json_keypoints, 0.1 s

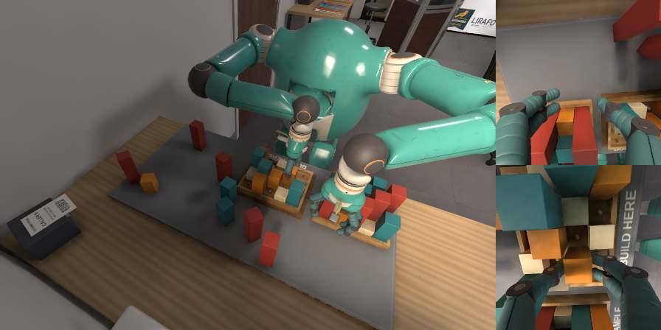R 382 44 842, 0 0 -100, -100 -6 0, 32, tips 0 -25 145, 12 25 146, -12 25 146. L 539 199 893, 0 0 -100, -9 -100 0, 54, tips 0 36 145, 12 -35 146, -12 -35 146. Base. Camera 900 151 1406, -61 -31 -73, -48 88 2
{"right": {"points": [382.2, 44.2, 962.0, 408.2, 45.6, 841.9, 355.8, 42.5, 842.0], "thumb": [0.0, -25.0, 145.1], "index": [11.5, 24.5, 146.3], "middle": [-11.5, 24.5, 146.3]}, "left": {"points": [539.7, 198.2, 1012.7, 536.0, 162.1, 892.5, 542.4, 235.5, 892.8], "thumb": [0.0, 36.0, 145.1], "index": [11.5, -34.8, 146.4], "middle": [-11.5, -34.9, 146.3]}, "base": [0.0, 0.0, 0.000]}

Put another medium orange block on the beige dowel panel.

{"right": {"points": [382.3, 44.2, 961.0, 400.8, 45.1, 841.0, 363.2, 42.9, 841.1], "thumb": [0.0, -12.2, 140.7], "index": [11.5, 14.1, 143.3], "middle": [-11.5, 14.1, 143.3]}, "left": {"points": [539.7, 194.3, 1013.1, 536.1, 158.1, 892.9, 542.6, 231.8, 893.2], "index": [11.5, -35.1, 146.4]}}
